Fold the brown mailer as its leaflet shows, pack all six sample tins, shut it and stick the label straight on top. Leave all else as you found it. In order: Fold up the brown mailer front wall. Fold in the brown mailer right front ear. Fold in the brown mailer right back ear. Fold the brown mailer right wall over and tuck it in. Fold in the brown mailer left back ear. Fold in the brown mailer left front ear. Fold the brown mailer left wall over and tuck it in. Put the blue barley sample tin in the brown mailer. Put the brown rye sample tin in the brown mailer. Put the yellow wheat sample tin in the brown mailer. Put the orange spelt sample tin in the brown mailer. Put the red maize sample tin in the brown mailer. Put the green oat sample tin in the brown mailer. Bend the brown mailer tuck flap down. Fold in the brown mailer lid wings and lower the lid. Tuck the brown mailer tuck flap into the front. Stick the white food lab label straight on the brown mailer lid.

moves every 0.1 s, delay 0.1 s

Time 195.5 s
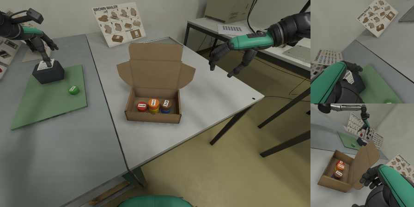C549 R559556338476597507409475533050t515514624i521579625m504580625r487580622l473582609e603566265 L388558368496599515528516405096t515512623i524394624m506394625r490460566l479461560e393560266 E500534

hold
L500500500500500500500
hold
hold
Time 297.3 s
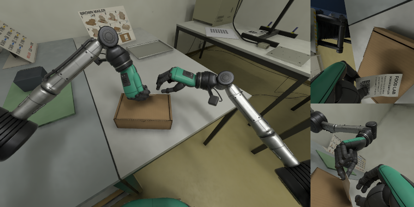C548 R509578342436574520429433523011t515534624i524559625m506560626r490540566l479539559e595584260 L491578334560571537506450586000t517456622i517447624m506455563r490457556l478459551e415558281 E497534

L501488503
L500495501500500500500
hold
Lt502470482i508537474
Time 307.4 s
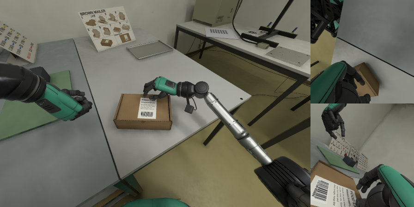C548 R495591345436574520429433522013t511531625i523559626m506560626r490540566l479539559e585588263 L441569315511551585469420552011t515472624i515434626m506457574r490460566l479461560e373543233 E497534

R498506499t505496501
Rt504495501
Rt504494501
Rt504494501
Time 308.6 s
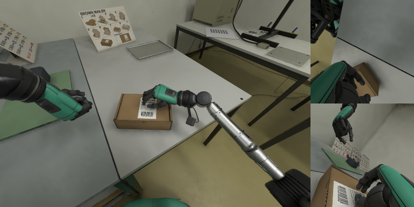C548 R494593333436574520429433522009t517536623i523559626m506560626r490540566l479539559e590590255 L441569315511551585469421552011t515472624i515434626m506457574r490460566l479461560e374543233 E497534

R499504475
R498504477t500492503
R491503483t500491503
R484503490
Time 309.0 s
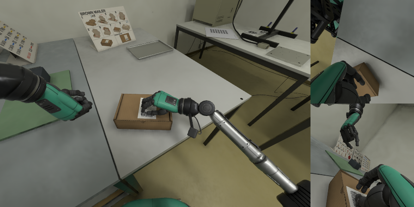C548 R493593324436574520429433522008t515537624i523559626m506560626r490540566l479539559e594590249 L441569315511551585469420552011t515472624i515434626m506457574r490460566l479461560e374543233 E497534

R482504499t501490502
R484504507
R490504515t500490502
R495503521
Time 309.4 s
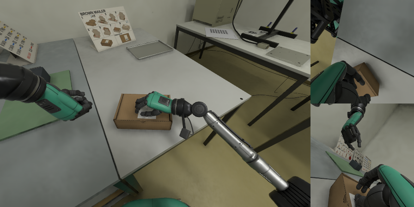C548 R487593324436574520429433522009t518536624i523559626m506560626r490540566l479539559e590592251 L441569315511551585469420552011t515472624i515434626m506457574r490460566l479461560e374543233 E497534

R499503524t496490502
R500503525t494489502
R501503525
R501503525t492489502
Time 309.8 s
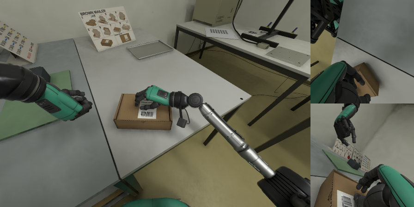C548 R486593334436574519429433522009t519536624i523559626m506560626r490540566l479539559e586591257 L441569315511551585469420552011t515472624i515434626m506457574r490460566l479461560e374543233 E497534

R501503525
R502503525t492488501
R506504521t492488501
R511504516
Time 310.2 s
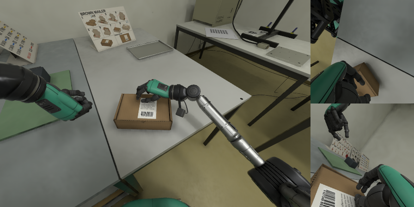C548 R487592343436574519429433522009t517536624i523559626m506560626r490540566l479539559e581590263 L441569315511551585469420552011t515472624i515434626m506457574r490460566l479461560e374543233 E497534

R518503510
R523503504
R525504501t496487502
R523504499
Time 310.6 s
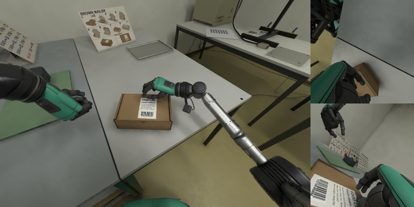C548 R495592346436574520429433522009t512536623i523559626m506560626r490540566l479539559e582589263 L441569315511551585469420552011t515472624i515434626m506457574r490460566l479461560e374543233 E497534

R519504493t499487503
R514504487
R507504481t501486503
R502505477t502486503
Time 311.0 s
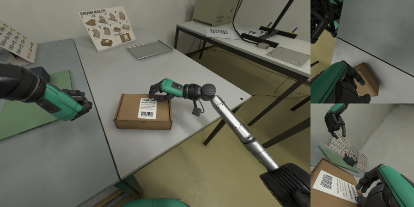C548 R501592343436574521429433522008t510536624i523559626m506560626r490540566l479539559e587589259 L441569315511551585469421552011t515472624i515434626m506457574r490460566l479461560e374543233 E497534

R500505476t504486503
R499504476t505486503
R499504475t506486503
R499505475t507487502
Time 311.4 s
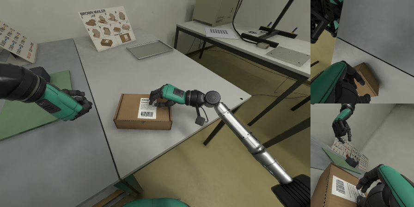C548 R501592333436574521429433522010t511535624i523559626m506560626r490540566l479539559e592590252 L441569315511551585469421552011t515472624i515434626m506457574r490460566l479461560e374543233 E497534

R499505475
R498504476t506487502
R492504482t504487502
R486504488t504488502
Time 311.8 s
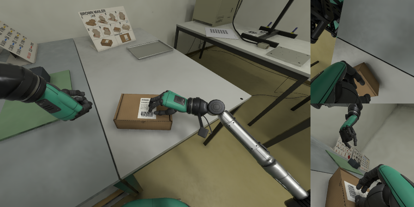C548 R501593324436574521429433522011t515534624i523559626m506560626r490540566l479539559e596590245 L441569315511551585469420552011t515472624i515434626m506457574r490460566l479461560e374543233 E497534

R488504494
R494504497t503490502
hold
Rt502491502
Rt501492502
hold
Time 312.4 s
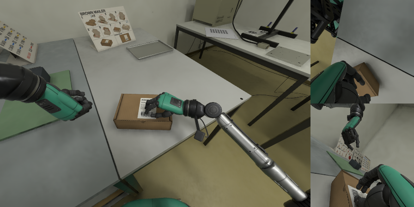C548 R497592322436574520429433522012t517533624i523559626m506560626r490540566l479539559e596591245 L441569315511551585469420552011t515472624i515434626m506457574r490460566l479461560e373543233 E497534

R500501499t501489502i500503500m500503500
R507485498t501482501i500509500m500509500
R517468496t501475500i500514500m500514500
R530463494t499480499i500517500m500517500
R539469492t498495499
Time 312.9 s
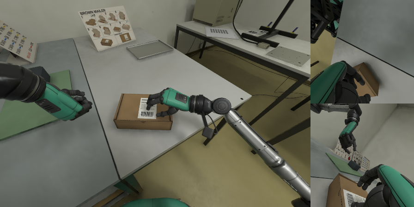C548 R502584320436575520429433522041t517514625i523570626m506570626r490540566l479539559e599588245 L441569315512551585469421552011t515472624i515434626m506457574r490460566l479461560e374543233 E497534

R543473491499500501500t498503499
R545474491
R545475491
R542477491500500500500
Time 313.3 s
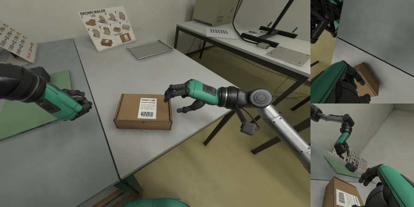C548 R520572316436574520429433523051t515513624i523579626m506580626r490540566l479539559e609581238 L441569315512551585469421552011t515472624i515434626m506457574r490460566l479461560e374543233 E497534

R526485494t500501500
R510494498
hold
hold
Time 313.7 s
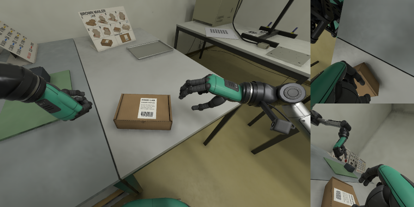C548 R529567314436574520429433522050t515514624i523579626m506580626r490540566l479539559e613578233 L441569315511551585469421552011t515472624i515434626m506457574r490460566l479461560e374543233 E497534

hold
R500500499
hold
hold
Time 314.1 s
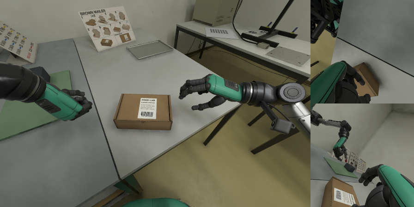C548 R529567314436574520429433522050t515514624i523579626m506580626r490540566l479539559e613577233 L441569315511551585469420552011t515472624i515434626m506457574r490460566l479461560e374543233 E497534

hold
hold
hold
hold
